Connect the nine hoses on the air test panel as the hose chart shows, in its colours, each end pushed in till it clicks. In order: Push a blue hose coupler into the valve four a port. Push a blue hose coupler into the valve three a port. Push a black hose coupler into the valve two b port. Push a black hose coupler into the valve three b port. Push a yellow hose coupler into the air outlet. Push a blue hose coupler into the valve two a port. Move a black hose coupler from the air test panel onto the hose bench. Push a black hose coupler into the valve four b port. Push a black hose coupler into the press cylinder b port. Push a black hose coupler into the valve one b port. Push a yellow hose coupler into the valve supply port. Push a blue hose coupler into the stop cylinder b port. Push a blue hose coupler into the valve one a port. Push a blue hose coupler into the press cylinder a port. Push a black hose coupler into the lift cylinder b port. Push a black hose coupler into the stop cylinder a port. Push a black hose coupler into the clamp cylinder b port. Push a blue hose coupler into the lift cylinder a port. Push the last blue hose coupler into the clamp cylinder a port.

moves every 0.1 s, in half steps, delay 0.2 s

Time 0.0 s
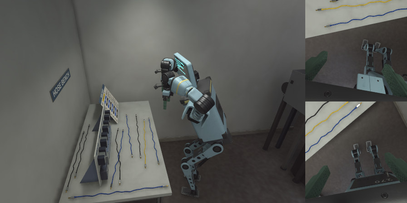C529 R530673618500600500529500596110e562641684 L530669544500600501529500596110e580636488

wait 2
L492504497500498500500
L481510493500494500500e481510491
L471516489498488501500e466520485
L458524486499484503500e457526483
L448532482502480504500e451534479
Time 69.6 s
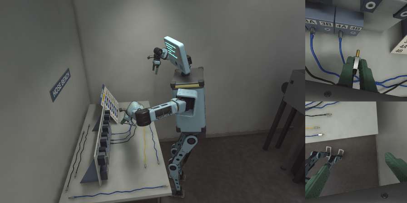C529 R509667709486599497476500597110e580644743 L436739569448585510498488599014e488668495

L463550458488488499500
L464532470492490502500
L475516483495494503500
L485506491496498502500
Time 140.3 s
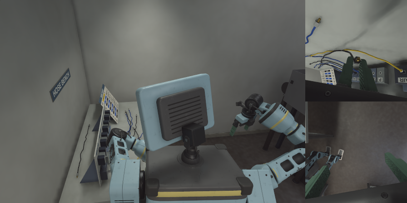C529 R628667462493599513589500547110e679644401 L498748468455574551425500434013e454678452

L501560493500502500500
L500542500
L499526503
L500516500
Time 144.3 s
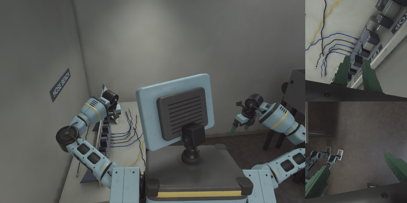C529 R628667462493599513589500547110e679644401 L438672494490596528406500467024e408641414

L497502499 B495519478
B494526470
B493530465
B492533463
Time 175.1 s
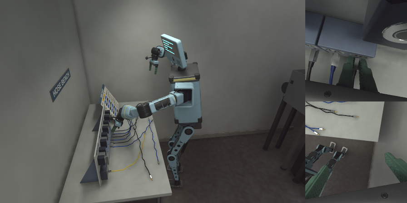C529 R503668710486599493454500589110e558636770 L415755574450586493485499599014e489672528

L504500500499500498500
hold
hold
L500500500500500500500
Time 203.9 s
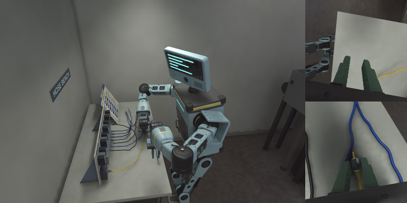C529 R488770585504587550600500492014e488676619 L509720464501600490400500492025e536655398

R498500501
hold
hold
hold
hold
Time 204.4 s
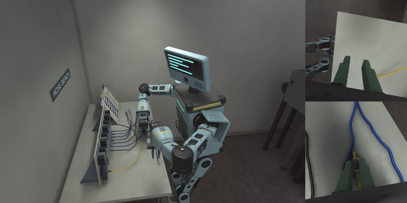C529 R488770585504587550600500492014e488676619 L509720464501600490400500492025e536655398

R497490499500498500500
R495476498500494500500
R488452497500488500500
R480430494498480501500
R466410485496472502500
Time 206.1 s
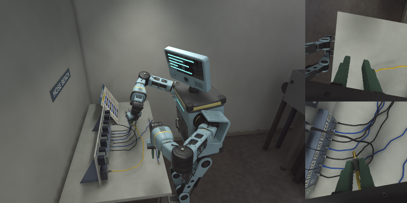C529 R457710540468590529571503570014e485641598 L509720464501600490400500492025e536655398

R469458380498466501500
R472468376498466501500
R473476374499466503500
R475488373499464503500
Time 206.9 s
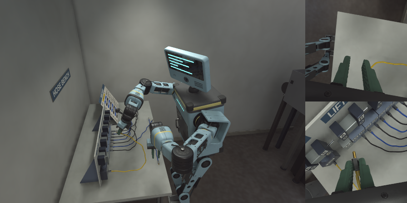C529 R445702487458590509527503596014e491645556 L509720463501600490400500492025e536655398

R488604464503466505500 L500500500
R490616502501472506500
R493620528501476506500
R489616547501482506500
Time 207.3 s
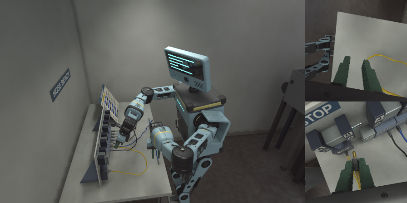C529 R443722478453588499501501600014e491657551 L509720463501600490400500492025e536655398

R488610554502486504500
R486596551501488502500
R482580541500492500500
R478560530500494500500
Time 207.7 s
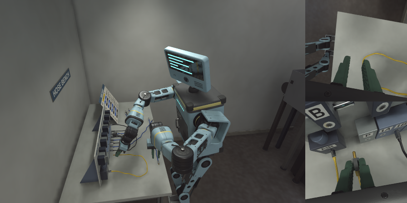C529 R441743487451587494489500599014e487668560 L509720463501600490400500492025e536655398

R479544521501496502500
R484530514
R489522509500498500500
R493508503
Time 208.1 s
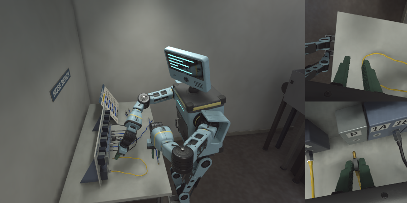C529 R437755493451587493485500599014e487674563 L509720463501600490400500492025e536655398

hold
R500500500
hold
R500500500
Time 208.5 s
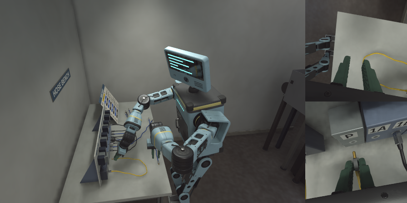C529 R436757494451587492484500599014e487675563 L509720463501600490400500492025e536655398

R494500501
R487500500
R480500500499500503500
R478498499
R478498499
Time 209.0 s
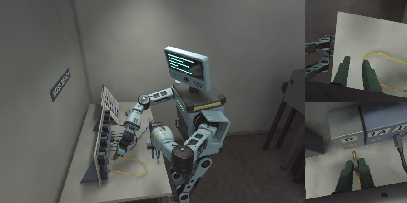C529 R432757494450586492484500599014e487676563 L509720463501600490400500492025e536655398

R479500497
R481500498499500503500
R478498501
R475498503500500504500
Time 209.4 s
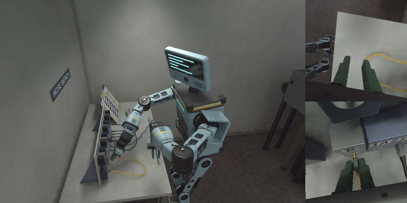C529 R430757493450586492484500599014e488677561 L509720463501600490400500492025e536655398

R473498504501502506500
R469498505499502507500
R468496506499502507500
hold
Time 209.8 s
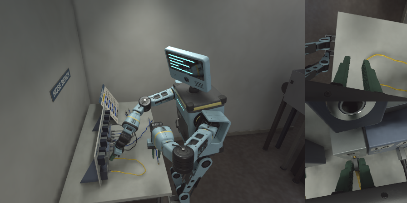C529 R427757493449585491484501599014e488678560 L509720463500600490400500492025e536655398

R478496506
R490498502501502502500
R503498501500500500500
R504500500500500500500
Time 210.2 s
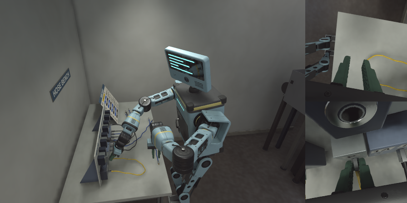C529 R427757493450586492484501599014e488678560 L509720463500600490400500492025e536655398

hold
hold
hold
R500500500500500500500
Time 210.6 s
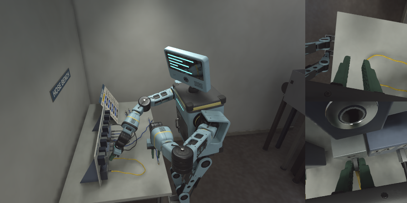C529 R427757493449586491484501599014e488678560 L509720463501600490400500492025e536655398

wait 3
R500500500500500500511
R503498501
R504498500
R504498500
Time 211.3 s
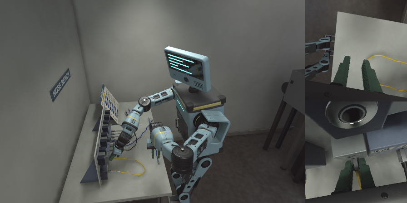C529 R428757493449586491484501599025e488678560 L509720463501600490400500492025e536655398

hold
R505490502
R512476503
R524456513500508500500
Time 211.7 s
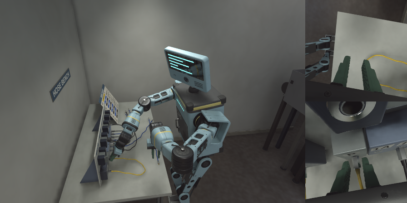C529 R428757493449586491484501599025e488677561 L509720463501600490400500492025e536655398

R538440524501518497500
R547428544501534497500
R554424565501548497500
R556428584500558496500
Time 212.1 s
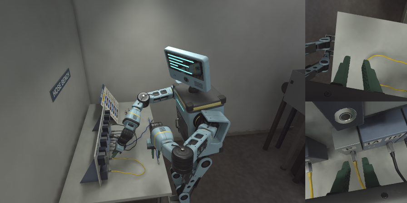C529 R435746497449586496493501600025e484666568 L509720463501600490400500492025e536655398

R553436597499562494500
R551446606500564496500 L501504506498500501500
R550454613500564496500 L501510513497500499500
R547466617500562496500 L503518525496500500500
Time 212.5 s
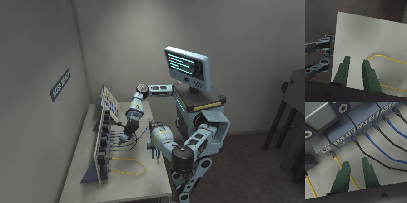C529 R446731516454587516535501593025e483654580 L509720463501600490400500492025e536655398

R546476620500560496500 L502524537493500499500
R545486622500556496500 L503528545490498498500
R544496625500552496500 L502530547488498499500
R543506623499548498500e517494594 L502532547487498500500
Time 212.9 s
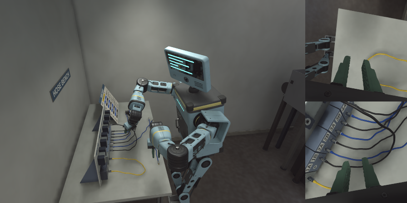C529 R457725540467589533572501569025e483650597 L509724470501599486400500491025e527657406

R545514622500544500500 L504532547485498500500
R546520620502542499500 L506530546485498500500
R547528617504542498500 L508532547486498498500
R548532614504540498500 L508532545488498497500e459518574
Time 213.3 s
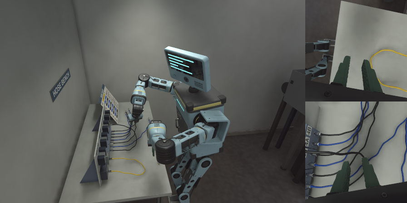C529 R468727569482589542593501538025e488650618 L510732481502597474401500490025e514661421

R550534613502538499500 L508534545488498499500
R552536608503536501500 L509534544488500499500
R555540605504536500500e552522580 L509534544487500500500
R554544603504536498500e558522574 L508534542487498500500
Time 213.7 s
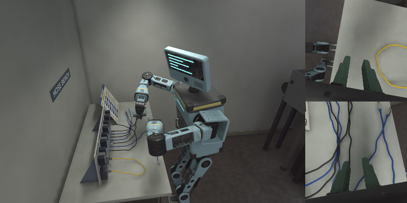C529 R479734594495588547600500509025e497655638 L512740491505594465401500488025e507666437

R556548602502536499500e567524575 L508538541486498498500
R555550596502536499500 L505538535487498500500
R554552588502534499500e570538560 L505540531488498499500
R544550577503528501500e565538549 L504538522491500500500
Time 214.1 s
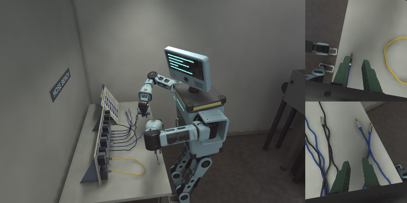C529 R489743613507587548599500486025e511661653 L514746499506590456401500487025e503672452

R537546560502522499500e551528534 L503532516494500501500
R523534540502516499500e537522523 L501522511
R514524525500510500500 L501516506500500500500
R508514512 L501510502
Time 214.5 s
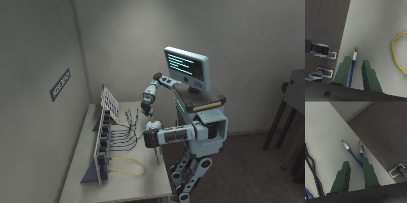C529 R499753628517587547594500466025e523667662 L515754503506587450401499486025e503678460

hold
hold
hold
hold
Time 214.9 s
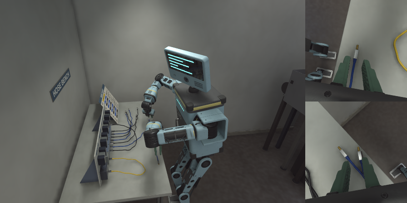C529 R500755631518587546593500464025e524668662 L515756504507587451401500486025e503678461

hold
hold
R497500499
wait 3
R503508503500500500497
R509518505498500501500
R513530509495500503500
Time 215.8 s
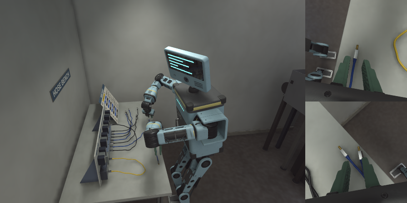C529 R500756631518587546593500464025e524668662 L515756504506587451401500486025e503678461

R515538513493500503500
R515540513495500503500
R510536508496498502500e511516504
R505530506
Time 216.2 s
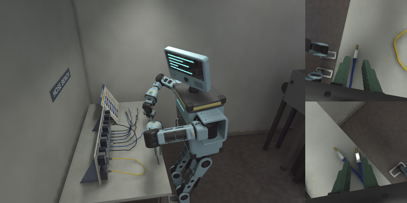C529 R503762633517589543593500464022e527670663 L515756504506587451401500486025e503678461

R503524505498500501500
R501518502
R501512502
R500506500
